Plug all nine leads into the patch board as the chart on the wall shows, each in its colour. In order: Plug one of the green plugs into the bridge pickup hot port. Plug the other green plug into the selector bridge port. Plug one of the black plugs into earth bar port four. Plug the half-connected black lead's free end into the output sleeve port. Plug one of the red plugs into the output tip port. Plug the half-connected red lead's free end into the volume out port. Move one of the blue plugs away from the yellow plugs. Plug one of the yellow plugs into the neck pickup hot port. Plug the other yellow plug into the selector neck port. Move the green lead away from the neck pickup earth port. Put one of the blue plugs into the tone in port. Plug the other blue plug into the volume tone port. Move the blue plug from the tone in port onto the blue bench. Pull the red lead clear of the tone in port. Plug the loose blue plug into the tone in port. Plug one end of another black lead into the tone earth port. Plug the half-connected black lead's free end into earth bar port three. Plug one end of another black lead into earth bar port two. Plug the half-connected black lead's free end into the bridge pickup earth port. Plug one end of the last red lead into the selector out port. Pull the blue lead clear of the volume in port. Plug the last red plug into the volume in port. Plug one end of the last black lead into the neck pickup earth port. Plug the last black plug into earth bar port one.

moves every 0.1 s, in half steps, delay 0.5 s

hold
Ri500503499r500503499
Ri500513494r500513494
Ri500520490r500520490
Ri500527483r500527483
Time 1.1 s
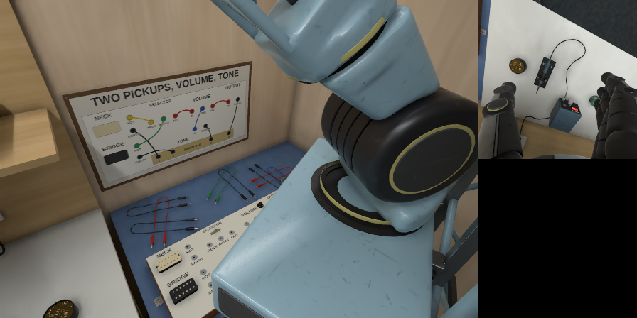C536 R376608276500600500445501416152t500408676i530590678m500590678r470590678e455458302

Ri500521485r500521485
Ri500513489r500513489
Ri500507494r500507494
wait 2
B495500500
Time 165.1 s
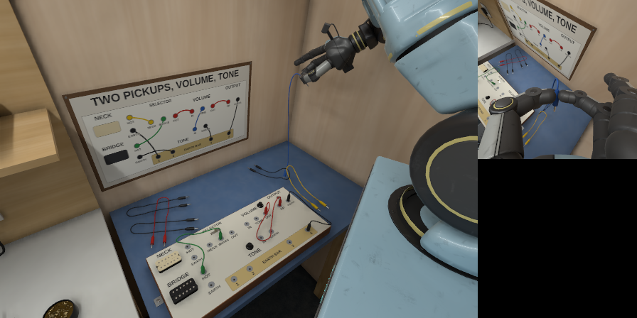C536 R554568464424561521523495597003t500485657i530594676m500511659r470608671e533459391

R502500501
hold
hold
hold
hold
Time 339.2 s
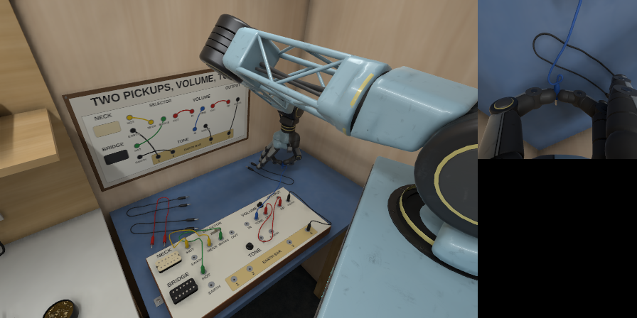C536 R553672478500600500400500504001t500486657i530607671m500510660r470595676e497536403

R505500510
R511502524
R514504530
R514502527
R511498524
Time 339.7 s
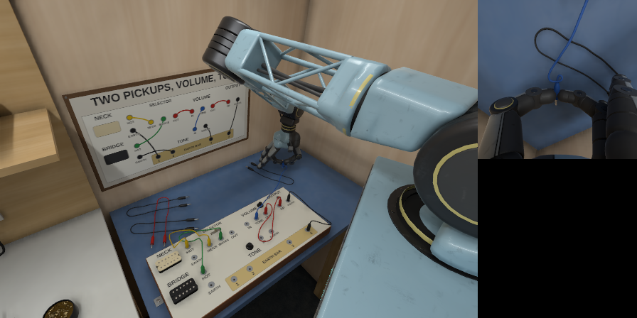C536 R554672479500600500400500504001t500486657i530607671m500510660r470595676e497536403

R507498519
R504500512
hold
hold
hold
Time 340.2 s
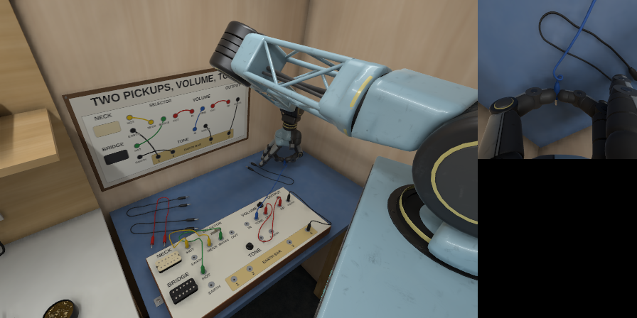C536 R556673485500600500400500504001t500486657i530607671m500510660r470595676e501538406

R503500507500510500500
R505502510500520500500
R506502513500526500500
R506502513500526500500
R504502509500522500500
R501504503500516500500
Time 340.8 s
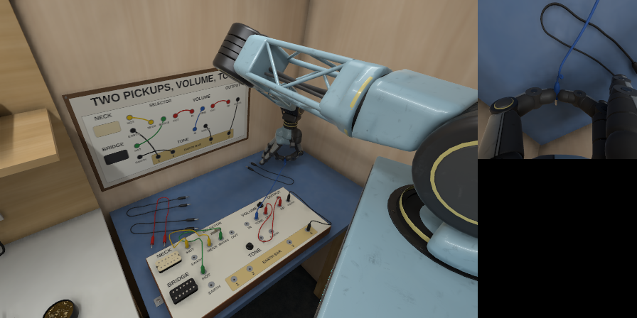C536 R557673487500600500400500504001t500486657i530607671m500510660r470595676e503539407

R495508492
R492514483
R490522475
R491524473
R493516481
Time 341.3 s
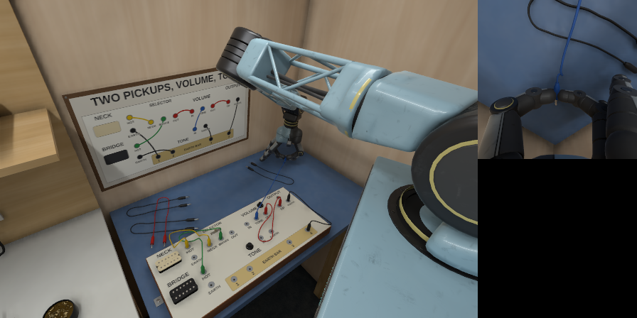C536 R558673490500600500403500524001t500486657i530606671m500510660r470595676e505542408

R496510491
hold
hold
R493510489
R487516480
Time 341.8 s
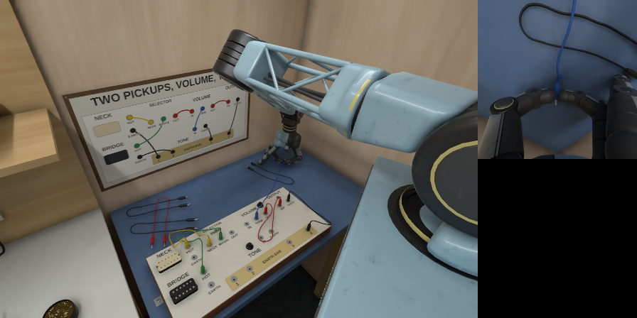C536 R556677485499600501404499528001t500486657i530606671m500510660r470598675e502542407

R488516478
R492514483r500496502
hold
hold
hold
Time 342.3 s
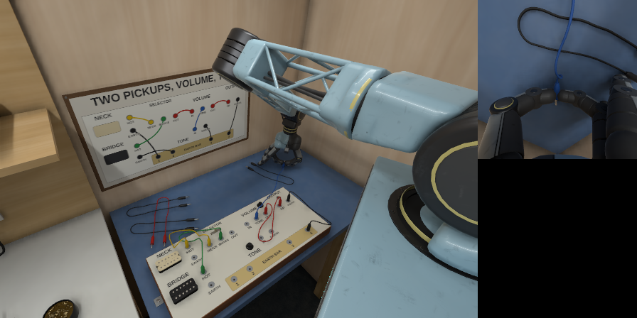C536 R556678484498600501404498528001t500486657i530607671m500510660r470599674e502542407

Rt500514492i500502499m500478486r500496502
Rt500505498i500501500m500492496r500499501
Rt500499500m500499500r500499500
R496510495i500499501m500501500r500499501
Rt500499499r500498501
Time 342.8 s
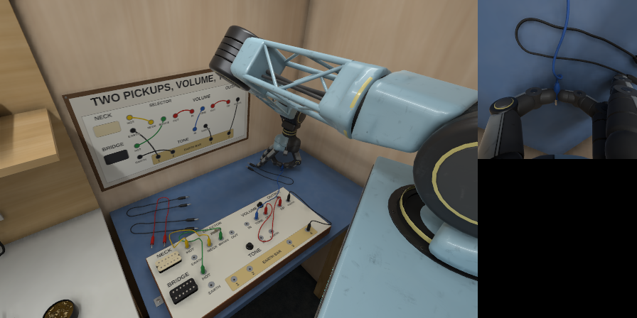C536 R554679482497600502404496529001t500486657i530607671m500510660r470603673e501541406

Rt500499499m500501499
Rt500497499m500503499
Rt500494500i500504497m500508500r500504498
Rr500509494
Ri500511491r500511493
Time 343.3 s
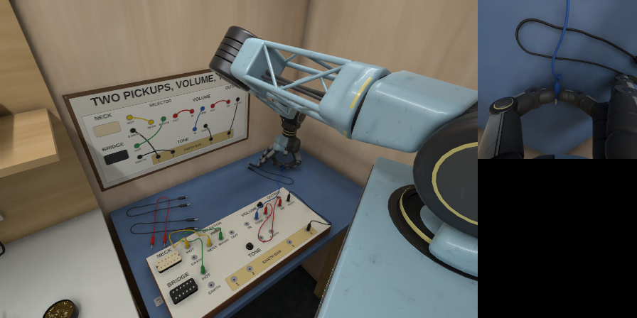C536 R554679481497600502404497529004t500484658i530609670m500511660r470606671e501541406

Ri500509493r500510493
Ri500510492r500510491
Ri500510491r500508492
R500498500i500504496r500505496
R500496500i500501499
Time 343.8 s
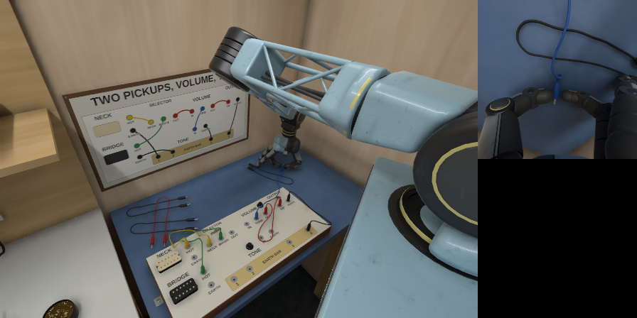C536 R554680481498600501404498528016t500479657i530613667m500518660r470613666e500542406

Ri500501499
R500496500r500499501
R502496501
R502492501
R502484501
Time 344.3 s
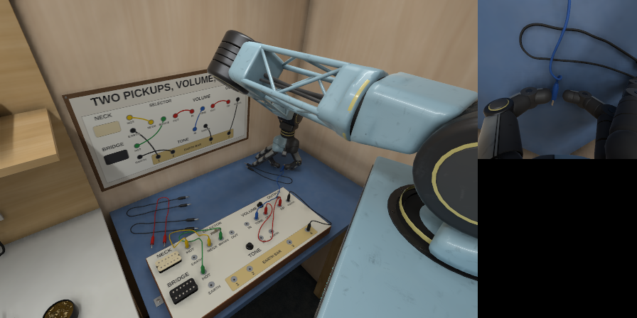C536 R554680481500600500404500528018t500478657i530625657m500519660r470625656e500543405

R501472503
R503462507
R502456508
R502458508
R502464508
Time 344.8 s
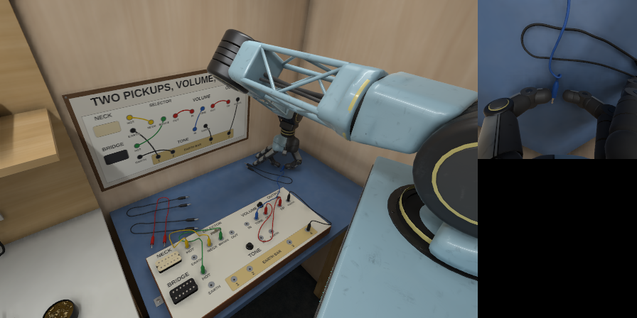C536 R554678481500600500404500528018t500478657i530623658m500519660r470625657e499541405

R502478504
hold
hold
hold
hold
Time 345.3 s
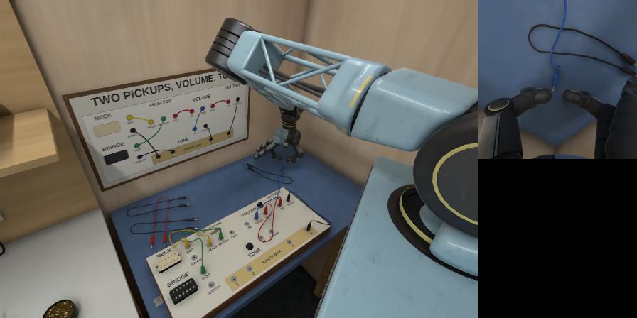C536 R555668483500600500404500528018t500478657i530623658m500519660r470625657e499535404

hold
hold
hold
hold
hold
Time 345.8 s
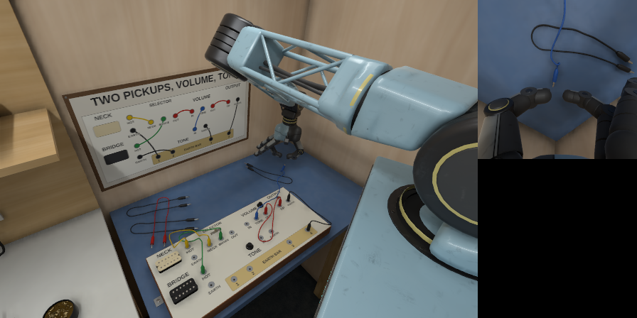C536 R555667483500600500404500528018t500478657i530623658m500519660r470625657e499534404

hold
hold
hold
hold
hold
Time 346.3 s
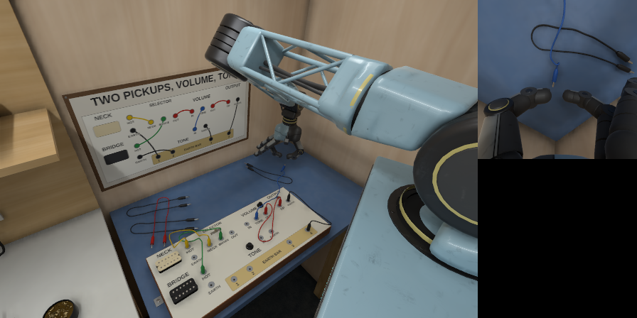C536 R555667483500600500404500528018t500478657i530623658m500519660r470625657e499534404

hold
hold
hold
hold
hold
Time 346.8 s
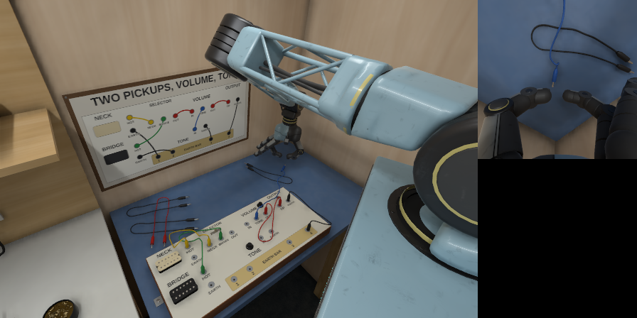C536 R555667483500600500404500528018t500478657i530623658m500519660r470625657e499534404

hold
hold
hold
hold
hold
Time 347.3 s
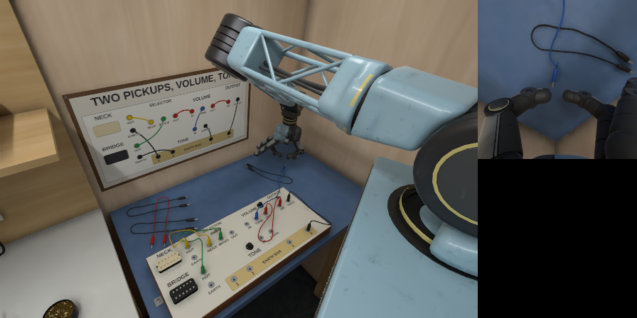C536 R555667483500600500404500528018t500478657i530623658m500519660r470625657e499534404

hold
hold
hold
hold
hold
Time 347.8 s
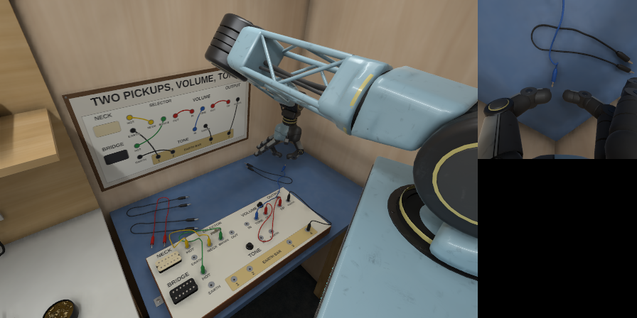C536 R555667483500600500404500528018t500478657i530623658m500519660r470625657e499534404

hold
hold
R497488489500502500500
R493474477
R488454459500502500500
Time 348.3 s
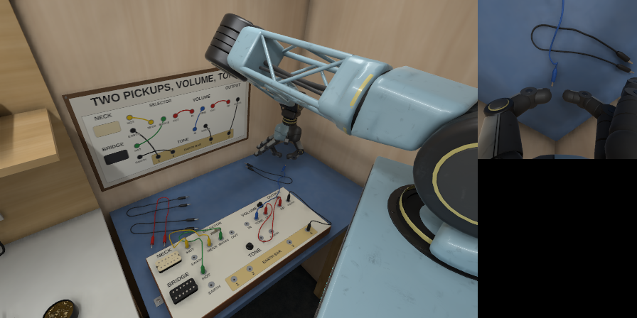C536 R555667483500600500404500528018t500478657i530623658m500519660r470625657e499534404

R485440444500504500500
R482436427500506500500
R480440415
R477456408498504499500e451450443
R475474407498506499500
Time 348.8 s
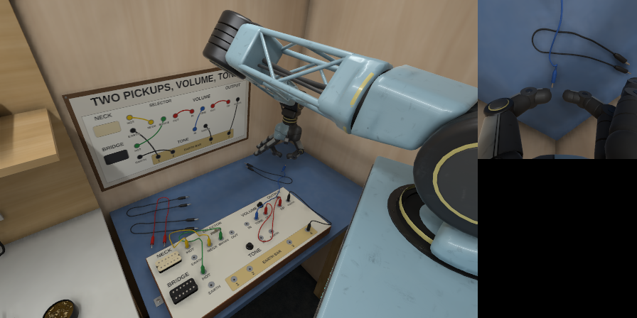C536 R554663480500600500404500528018t500478657i530623658m500519660r470625657e495529401

R475490404
R475496404497504498500
R477500405496504500500
R475500407497506501500
R475500407e467478447
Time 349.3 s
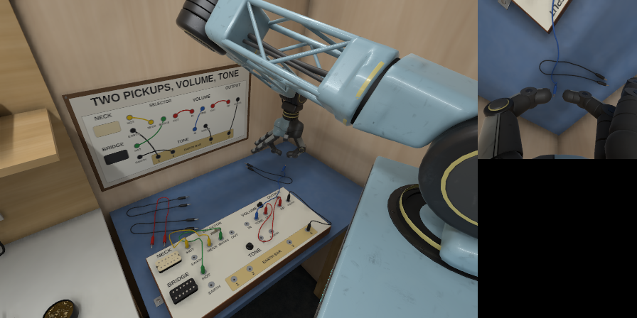C536 R549649460499600501405499533018t500478657i530623658m500519660r470625657e483514388

R477500405498504499500
R477500405498504499500
R475500407498506499500
R475500407e470482442
R475500407500504500500e471484440
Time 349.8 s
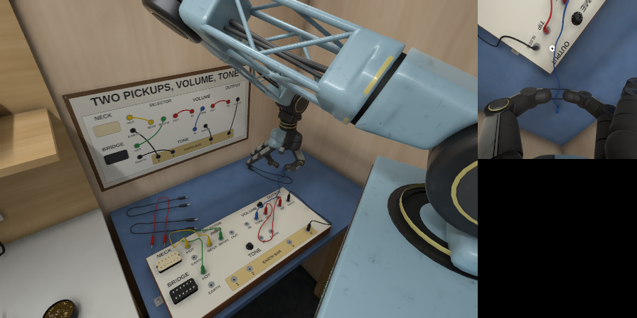C536 R543649435499600500407499537018t500478657i530623658m500519660r470625657e474506374

R474502406500504500500e473486438
R475504407497506501500e477488443
R477514408e474498444
R476526410498504499500e472512443
R480536419500504500500e471526451
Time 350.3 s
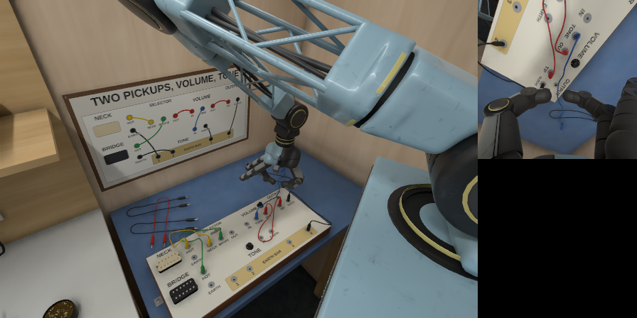C536 R536648411500600500408500540018t500478657i530623658m500519660r470625657e467500359

R483538433500504500500e475532461
R489534453499504502500e482532477
R493524470e488524485
R498512485e493510493
R499504494498500499500e499502497
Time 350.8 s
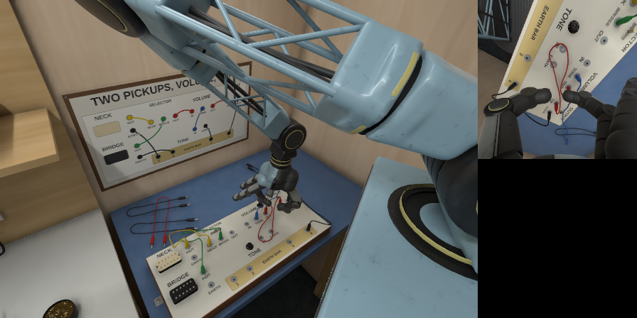C536 R531651389500600500410500544018t500478657i530623658m500519660r470625657e461500346

hold
hold
R505516496500486500500
R509532494500474500500
R507542493500476500500
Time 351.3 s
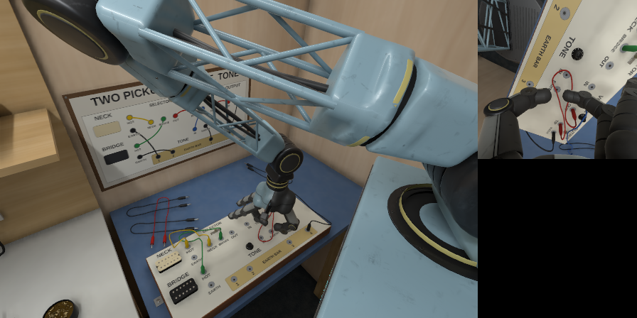C536 R528659377500600500411500546018t500478657i530623658m500519660r470625657e457507339

R505542496500484500500e485562493
R504536498
R501526498
R500514500
R503508499
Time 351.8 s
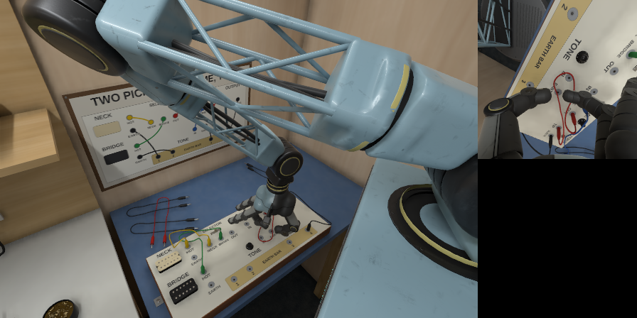C536 R529663377500600500407500536018t500478657i530623658m500519660r470625657e454515338

hold
hold
Rt500500501
Rm500501501
Rt500501501i500501499m500499501
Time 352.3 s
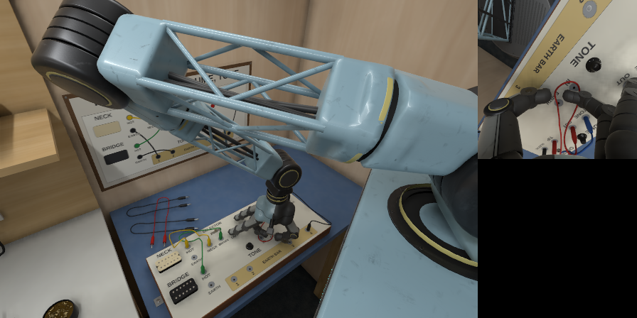C536 R529670376500600500405500531018t500478657i530623658m500519660r470625657e453523338

R500502500t500505501m500496501
Rm500495500
Rm500495500
Rt500504500m500495500
Rm500495500
R497504501t500503500m500495500
Rt500504500m500495500
hold
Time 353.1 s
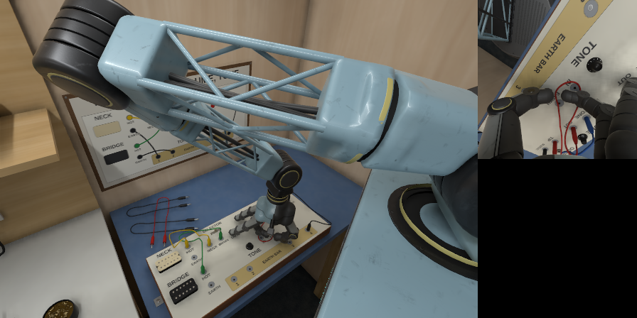C536 R530670376500600500405501531009t500482658i530623659m500515660r470625657e453523338

Rt500504500
Rt500504500m500496500
hold
Rt500504500m500495500
R500504500t500502499m500495498r500499501
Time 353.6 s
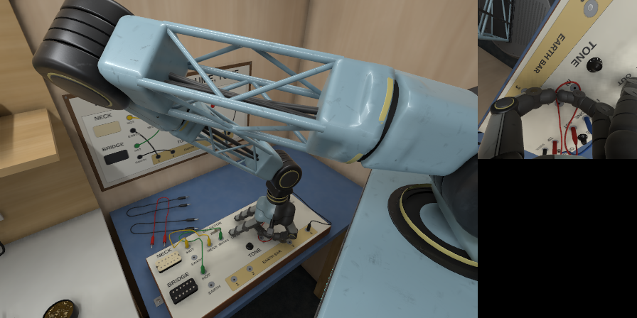C536 R529670376501600500405501531000t500486657i530623659m500509660r470625657e453523338

Rt500509494i500499501m500485490r500495504
Rt500516489i500495504m500475482r500493506
Rt500518488i500492507m500472479r500493506
Ri500491507r500492506
R500504500500500500500r500492506
Ri500492506r500492506
Ri500492506r500492506
hold
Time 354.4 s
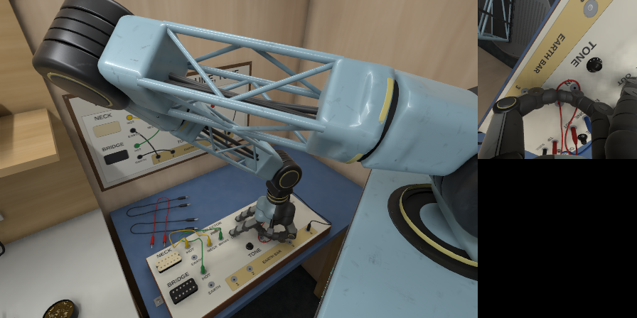C536 R529670376500600500405500531000t500489658i530620661m500507660r470620661e453523338

Ri500492506r500492506
hold
Rr500492506
hold
R504502498t500518487
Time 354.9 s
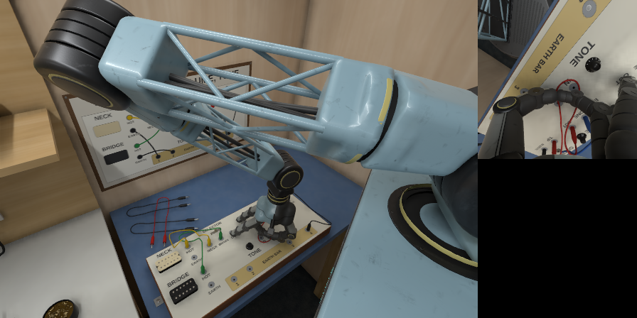C536 R529670376499600500405499531000t500489658i530616664m500507660r470616664e453523338

R504490498
R504472498
R507454500e505452489
R513440506e511442497
R525430513e516440508
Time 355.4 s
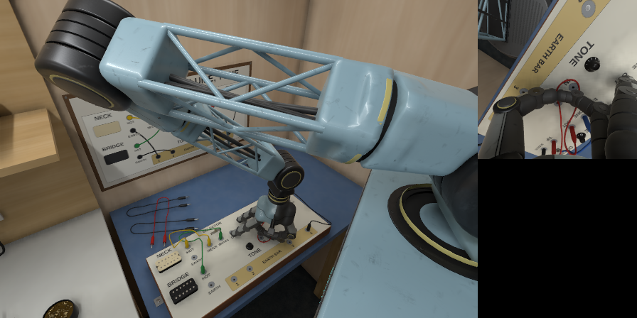C536 R529670376498600501405497531000t500489658i530613666m500507660r470614666e453523339

R534426521500498500500
R548430530500490500500
R557438538500480500500
R564448545498476499500e524486553
R569458548498476499500e522500559
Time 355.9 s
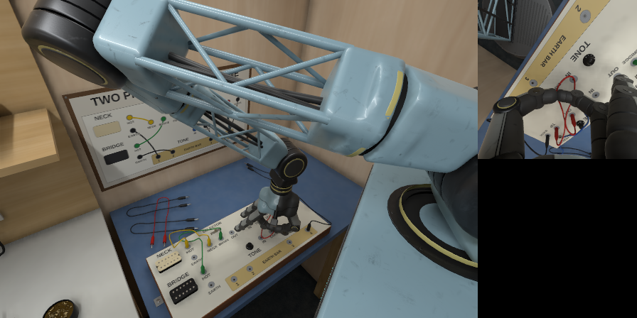C536 R532657377500600500405500531000t500489658i530608670m500507660r470608670e455511338

R573474550501476498500
R575488549501476498500
R576506548500476500500
R575520549500474500500e535558588
R573536545501476498500e535570583
